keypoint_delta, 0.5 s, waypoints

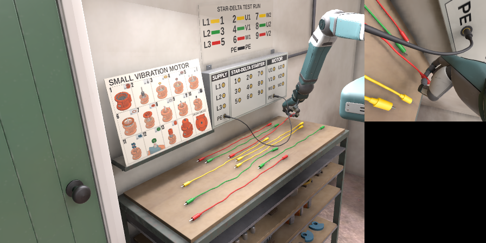R 550 562 1539, 33 92 23, -54 -1 84, 0, tips 18 36 105, 18 57 108, 6 45 63. Camera 1472, -3 33 94, 100 9 0

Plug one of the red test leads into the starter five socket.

R587484425506498489514499483t500504498i501494496m500500500
